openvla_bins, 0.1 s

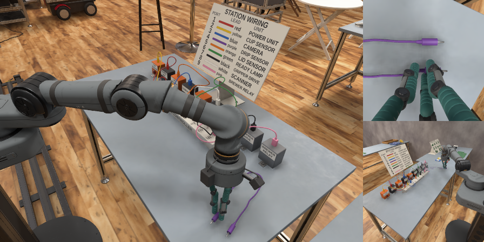R 112 261 736, 0 87 49, 12 49 -86, 16. Base. Camera 694, 0 -78 -62

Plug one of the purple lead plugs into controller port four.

124 110 126 135 131 124 0 128 128 128
